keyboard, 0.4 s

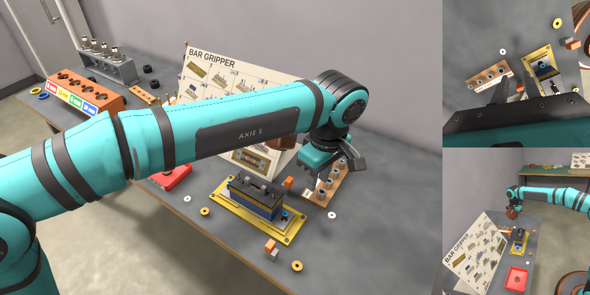R 176 532 440, -1 100 0, -81 0 -59, 32. Camera 666, -6 68 73, 100 9 0

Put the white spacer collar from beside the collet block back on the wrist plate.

> d32 f68 s6 e3
